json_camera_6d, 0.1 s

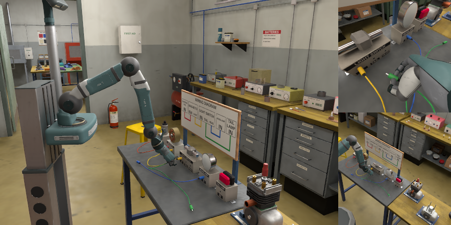R 3 287 1558, 7 64 76, 68 53 -51, 1, tips 18 35 105, 18 57 108, 6 44 66. Base. Camera 1521, 0 -96 -27
{"arm": {"position": [0.003, 0.287, 1.558], "rotation": [0.734, -0.550, 0.398, 0.676, 0.532, -0.511], "gripper": 0.001, "thumb": [0.018, 0.035, 0.105], "index": [0.018, 0.057, 0.108], "middle": [0.006, 0.044, 0.066]}, "base": [0.000, 0.000, 0.000]}

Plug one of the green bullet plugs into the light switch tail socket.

{"arm": {"position": [0.032, 0.291, 1.574], "rotation": [0.900, -0.390, 0.193, 0.428, 0.709, -0.561], "gripper": 0.000, "thumb": [0.020, 0.048, 0.099], "index": [0.021, 0.044, 0.099], "middle": [0.006, 0.044, 0.064]}, "base": [0.000, 0.000, 0.000]}
